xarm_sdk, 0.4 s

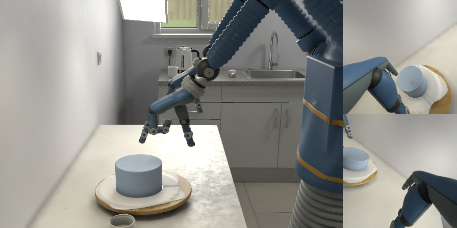R 697 -290 254, 2 1 -100, 99 13 2, 110, tips 26 -18 196, 26 167 197, 10 70 120, -18 64 106. L 755 211 267, 3 0 -100, -99 10 -3, 110, tips 26 18 196, 27 -167 197, 11 -70 120, -18 -65 107. Camera 703 1648 765, 2 -96 -27, -100 -2 0
right.set_servo_cartesian([697.2, -290.1, 253.8, 178.8, -0.3, 97.5])
right.set_gripper_position(610)
right.move_thumb(26.4, -17.7, 196.3)
right.move_index(26.2, 166.7, 197.4)
right.move_middle(10.2, 70.2, 120.1)
right.move_ring(-18.5, 64.3, 106.4)
left.set_servo_cartesian([754.7, 210.9, 266.8, -178.3, 0.2, -95.5])
left.set_gripper_position(610)
left.move_thumb(26.5, 17.7, 196.3)
left.move_index(26.9, -167.0, 197.4)
left.move_middle(10.6, -70.0, 119.7)
left.move_ring(-18.3, -64.8, 106.5)

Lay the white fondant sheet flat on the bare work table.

right.set_servo_cartesian([687.2, -191.2, 217.6, 176.0, -1.1, 110.9])
right.set_gripper_position(608)
right.move_thumb(26.3, -17.3, 196.4)
right.move_index(26.9, 166.7, 197.4)
right.move_middle(10.3, 70.3, 120.4)
right.move_ring(-18.5, 64.3, 106.2)
left.set_servo_cartesian([719.4, 225.4, 226.2, -175.9, -0.7, -104.6])
left.set_gripper_position(611)
left.move_thumb(26.4, 17.3, 196.4)
left.move_index(26.8, -166.9, 197.5)
left.move_middle(10.4, -69.7, 120.2)
left.move_ring(-18.2, -64.7, 107.2)
